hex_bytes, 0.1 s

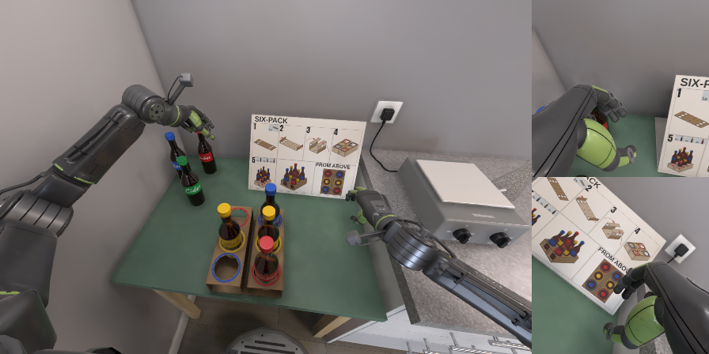R 266 492 357, -1 88 47, -1 -47 88, 44, tips 15 17 124, 24 76 125, 6 76 125, -10 40 66, -22 39 60. L -181 344 552, 54 83 17, 31 0 -95, 43, tips 15 -18 124, 23 -76 125, 6 -76 125, -10 -40 66, -21 -39 59. Base. Head 6 45. Camera 626, 0 71 71, 100 0 0

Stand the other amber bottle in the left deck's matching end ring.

8008008008008008008B98008008008008008008008008008008008008008008007926ED7D27FA81B8048DA800800800800800800800800800800800800800800800800800800800800
